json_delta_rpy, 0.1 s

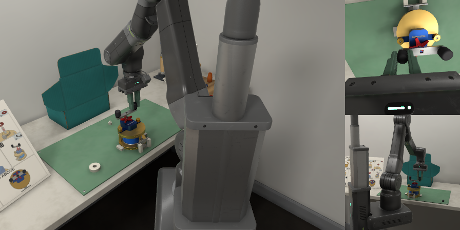R 419 236 147, 0 0 -100, -74 67 0, 20. Base. Camera -548 95 703, 85 -1 -53, 0 -100 2

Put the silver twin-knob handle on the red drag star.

{"arm": {"position": {"x": 0.3, "y": 0.4, "z": -2.6}, "rotation": {"roll": 0.0, "pitch": -0.2, "yaw": -0.2}, "grip": 0.09}}
